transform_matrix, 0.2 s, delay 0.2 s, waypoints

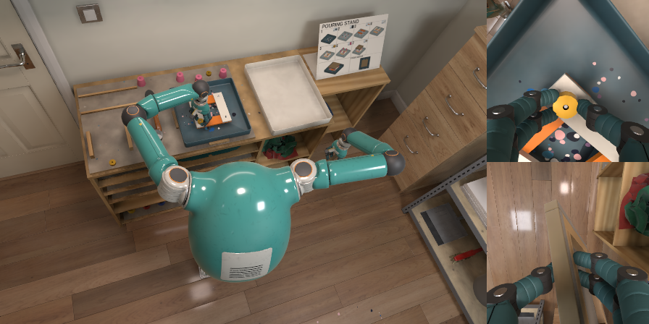R 302 -528 -14, 1 0 -100, 96 27 1, 9, tips 0 -13 144, 12 13 146, -12 11 146. L 504 116 72, 0 0 -100, 60 80 0, 18, tips 0 17 145, 12 -18 146, -12 -17 146. Base. Camera -428 199 1476, 44 -17 -88, -12 -98 13
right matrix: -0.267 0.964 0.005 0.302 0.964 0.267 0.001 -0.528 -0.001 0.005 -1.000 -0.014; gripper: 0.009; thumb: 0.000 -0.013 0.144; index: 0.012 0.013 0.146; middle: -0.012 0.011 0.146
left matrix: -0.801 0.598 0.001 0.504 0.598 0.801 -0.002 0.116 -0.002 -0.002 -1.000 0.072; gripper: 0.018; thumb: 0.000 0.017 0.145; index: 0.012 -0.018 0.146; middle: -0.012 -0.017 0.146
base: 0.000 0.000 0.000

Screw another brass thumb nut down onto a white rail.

right matrix: -0.267 0.964 0.007 0.302 0.964 0.267 -0.001 -0.528 -0.003 0.006 -1.000 -0.014; gripper: 0.000; thumb: 0.000 0.006 0.135; index: 0.012 -0.004 0.138; middle: -0.012 -0.003 0.139
left matrix: -0.419 0.908 -0.001 0.505 0.908 0.419 -0.002 0.114 -0.002 -0.002 -1.000 0.073; gripper: 0.003; thumb: 0.000 0.001 0.139; index: 0.012 -0.006 0.142; middle: -0.012 -0.005 0.142
